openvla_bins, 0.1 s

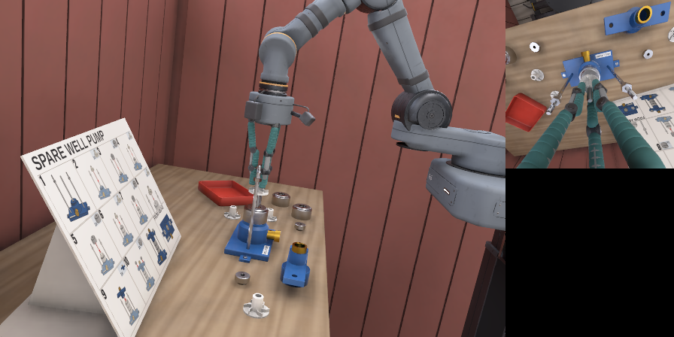R 17 28 999, -13 96 23, 37 26 -89, 17. Base. Camera 410, 13 -96 -23

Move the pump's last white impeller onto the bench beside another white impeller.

130 116 125 128 128 128 25 128 128 128
